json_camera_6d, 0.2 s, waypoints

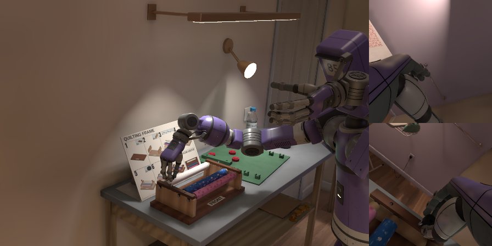R -49 205 1532, -7 95 30, -59 20 -78, 17, tips 15 29 124, 23 60 125, 6 63 125, -10 43 56. L 213 -61 938, -98 -10 18, 20 -54 82, 96, tips 15 12 123, 21 -106 124, 4 -106 125, -13 -107 122. Base. Camera 805, 4 -95 -30
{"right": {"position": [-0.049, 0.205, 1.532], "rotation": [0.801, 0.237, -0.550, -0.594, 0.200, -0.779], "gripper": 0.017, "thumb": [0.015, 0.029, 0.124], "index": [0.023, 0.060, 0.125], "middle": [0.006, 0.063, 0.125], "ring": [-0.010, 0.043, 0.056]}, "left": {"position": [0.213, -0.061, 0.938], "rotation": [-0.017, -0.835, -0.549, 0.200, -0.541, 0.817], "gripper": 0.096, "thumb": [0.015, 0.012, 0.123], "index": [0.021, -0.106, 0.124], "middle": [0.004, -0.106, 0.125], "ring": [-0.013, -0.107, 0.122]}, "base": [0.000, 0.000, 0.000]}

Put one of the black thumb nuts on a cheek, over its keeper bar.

{"right": {"position": [-0.051, 0.208, 1.528], "rotation": [0.809, 0.239, -0.537, -0.582, 0.201, -0.788], "gripper": 0.003, "thumb": [0.015, 0.042, 0.120], "index": [0.022, 0.055, 0.123], "middle": [0.006, 0.055, 0.122], "ring": [-0.010, 0.043, 0.056]}, "left": {"position": [0.213, -0.062, 0.939], "rotation": [-0.017, -0.836, -0.549, 0.202, -0.540, 0.817], "gripper": 0.096, "thumb": [0.015, 0.012, 0.123], "index": [0.021, -0.106, 0.124], "middle": [0.004, -0.106, 0.125], "ring": [-0.013, -0.107, 0.122]}, "base": [0.000, 0.000, 0.000]}
